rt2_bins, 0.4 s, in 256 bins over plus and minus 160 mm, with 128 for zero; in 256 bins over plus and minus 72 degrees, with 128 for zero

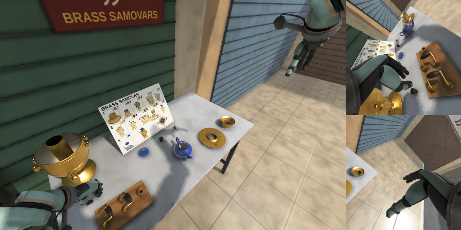R 520 -440 534, 1 0 -100, 50 -87 1, 81, tips 13 -10 103, 18 89 104, 3 90 105. L 363 241 147, 9 7 -99, -81 59 -3, 15, tips 11 -20 104, 18 -49 106, 4 -48 105. Base. Camera 130 -9 693, 77 -9 -63, -10 -99 1

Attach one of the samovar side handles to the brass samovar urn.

0 128 128 128 128 128 128 0 128 128 128 128 128 128 128 128 128 113 108 100 134 131 94 205 128 128 128 128 128 128 128 128 128 128 128 128
